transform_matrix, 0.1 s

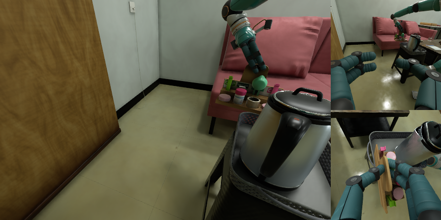R 338 -621 207, -67 11 -73, -19 93 31, 0, tips 0 -9 144, 12 8 146, -12 6 146. L 481 274 267, 11 -99 -6, -99 -11 4, 34, tips 0 26 130, 12 -25 131, -12 -25 130. Base. Head -39 32. Camera 155 -57 342, 66 -54 -52, -63 -78 0
right matrix: -0.717 -0.188 -0.671 0.338 -0.344 0.933 0.106 -0.621 0.606 0.307 -0.734 0.207; gripper: 0.000; thumb: 0.000 -0.009 0.144; index: 0.012 0.008 0.146; middle: -0.012 0.006 0.146
left matrix: 0.048 -0.993 0.108 0.481 -0.058 -0.110 -0.992 0.274 0.997 0.041 -0.063 0.267; gripper: 0.034; thumb: 0.000 0.026 0.130; index: 0.012 -0.025 0.131; middle: -0.012 -0.025 0.130
base: 0.000 0.000 0.000
head: -0.680 0.551

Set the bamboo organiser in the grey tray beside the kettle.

right matrix: -0.717 -0.193 -0.669 0.307 -0.350 0.931 0.107 -0.624 0.602 0.311 -0.735 0.205; thumb: 0.000 0.012 0.133; index: 0.012 -0.014 0.133; middle: -0.012 -0.015 0.134
left matrix: 0.047 -0.993 0.108 0.480 -0.058 -0.110 -0.992 0.274 0.997 0.041 -0.063 0.267; index: 0.012 -0.026 0.131
